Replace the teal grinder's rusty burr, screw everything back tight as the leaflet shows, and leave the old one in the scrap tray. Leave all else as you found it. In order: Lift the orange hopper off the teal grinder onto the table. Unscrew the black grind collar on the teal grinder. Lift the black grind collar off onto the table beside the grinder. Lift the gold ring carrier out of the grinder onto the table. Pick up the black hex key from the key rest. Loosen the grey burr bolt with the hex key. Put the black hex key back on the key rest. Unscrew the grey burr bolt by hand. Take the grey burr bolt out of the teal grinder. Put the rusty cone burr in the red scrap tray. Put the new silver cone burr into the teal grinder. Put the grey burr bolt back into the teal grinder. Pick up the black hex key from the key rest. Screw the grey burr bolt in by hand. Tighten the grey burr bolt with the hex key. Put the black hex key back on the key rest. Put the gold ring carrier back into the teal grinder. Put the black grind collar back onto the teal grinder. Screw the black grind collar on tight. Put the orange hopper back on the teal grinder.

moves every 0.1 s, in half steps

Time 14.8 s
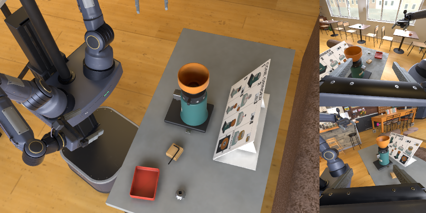C557 R414768412561539569572509431110e330725429 L469760538504533406400505498110e391723579

R499498502 L499500502
B502502505
B508506517
B517513534
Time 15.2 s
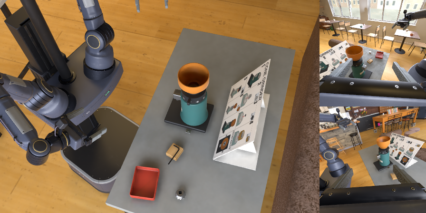C557 R418768413559539571574509433110e333725429 L469760541507533406400505495110e392723579

L504500501 B525520549
R507502501 B530525561
B533529570
B534529572
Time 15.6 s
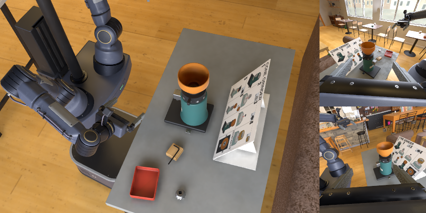C557 R453769426545539580585509448110e363725426 L480760561523533409403505477110e396723585

B533528569
B530525561
B525521552
B518515538
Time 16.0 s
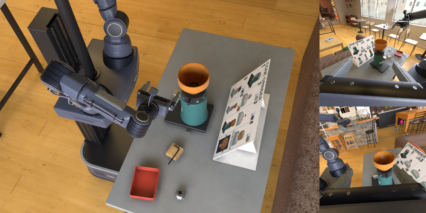C557 R482769444531539587592509463110e395725429 L486760582538533414408505461110e399723591

B509507519
hold
hold
hold
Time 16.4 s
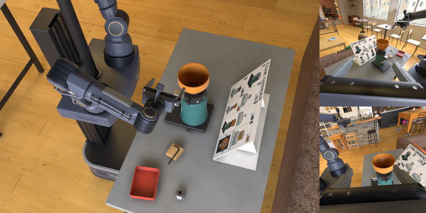C557 R484768446530539587593509464110e400725431 L486760584540533414409505460110e399723592

hold
hold
hold
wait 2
L504498498
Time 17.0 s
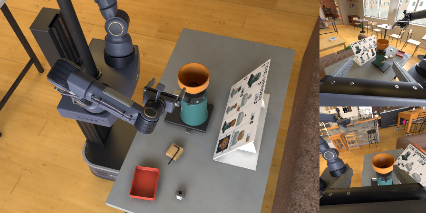C557 R484769446530539587593509464110e400725431 L486760584540533414409505460110e399723592

L514498493501498498500
L527498486504498495500
L538496480505496494500
L553494471504496493500e523494498
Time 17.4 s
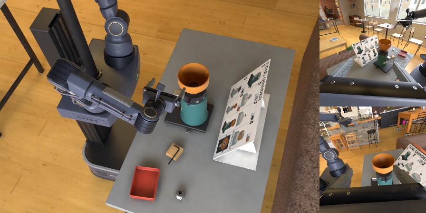C557 R484768446530539587593509464110e400725431 L492759581542534416409508458110e401723593

L563492462503494490500e527492496
L574492455503492490500e531492497
L582490446505492488500e531494500
L588490435503490490500e538494501
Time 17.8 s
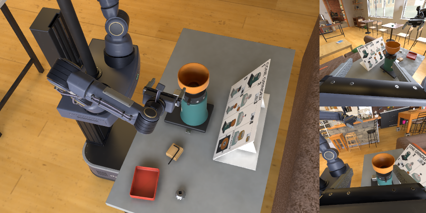C557 R484768446530539587593509464110e400725431 L504758574547533418412514455110e407721592

L593490424502488488500e541494501
L592490415499488489500e544494500
L588490407496486489500e548496501
L581492403495486491500e548498501
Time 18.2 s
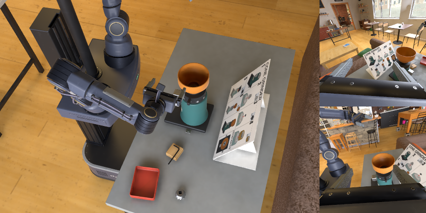C557 R484769446530539587593509464110e400725431 L525756555556530422417521448110e417720592

L574496395492484494500e553500502
L564498395491484498500
L554502391489482501500
L543506393489482504500
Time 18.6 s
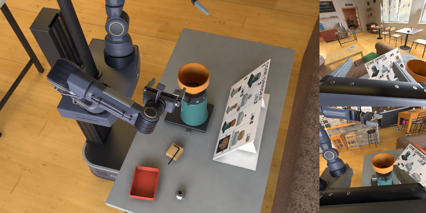C557 R484769446530539587593509464110e400725431 L540756533565524427424519438110e429720593

L529514397491482508500e557508503
L517520402493482512500e560512506
L505530410494482516500e563516509
L491534417499486517500e562520507
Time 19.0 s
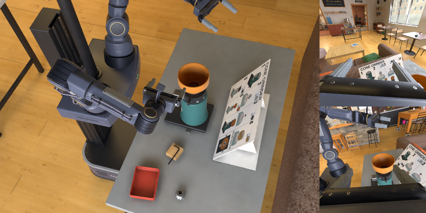C557 R484769446530539587593509464110e400725431 L544761512571526435431510429110e441723593

L479540425502488520500e563524509
L467548436508490522500e563526509
L461546447510492522500e560528509
L452546455512496523500e560530509
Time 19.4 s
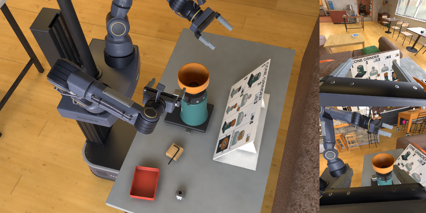C557 R484769446530539587593509464110e400725431 L539770498571539441435503424110e454728595

L447544466515500523500e555532509
L442538475518504523500e552532510
L440532481516506521500e548532509
L441526487515508520500e542530509
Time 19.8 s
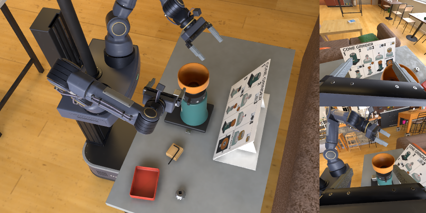C557 R484768446530539587593509464110e400725431 L529777493564554445434502425110e464734597

L445522494514508517500e536528507
L450516497513508516500e532526506
L456512500510508513500e526522503
L466508500508506509500e520518504
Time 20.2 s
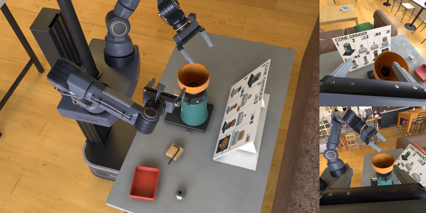C557 R484769446530539587593509464110e400725431 L518782491553567448430500429110e470739598

L476504501505504507500e514514502
L486502501503504505500
L493500502
hold
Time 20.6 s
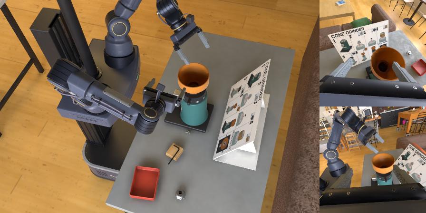C557 R484769446530539587593509464110e400725431 L515783492549571449428500431110e472741599

hold
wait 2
L497496503
hold
L496498502
